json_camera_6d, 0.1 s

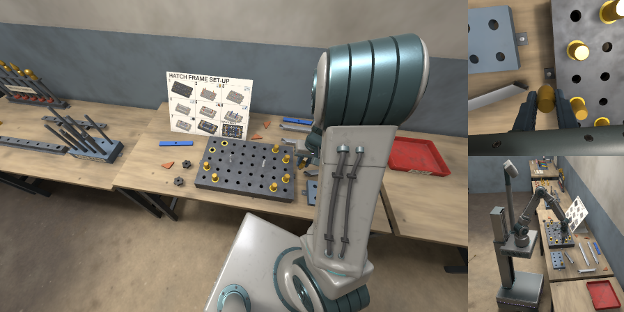R 285 31 717, 0 57 82, -98 -15 10, 23. Base. Head 26 56. Camera 725, 0 -56 -83
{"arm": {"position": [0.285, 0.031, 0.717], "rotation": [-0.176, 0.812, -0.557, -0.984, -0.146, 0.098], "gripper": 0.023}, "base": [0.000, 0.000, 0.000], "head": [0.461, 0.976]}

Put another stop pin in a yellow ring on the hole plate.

{"arm": {"position": [0.225, 0.005, 0.730], "rotation": [-0.176, 0.813, -0.556, -0.984, -0.148, 0.095], "gripper": 0.000}, "base": [0.000, 0.000, 0.000], "head": [0.460, 0.976]}
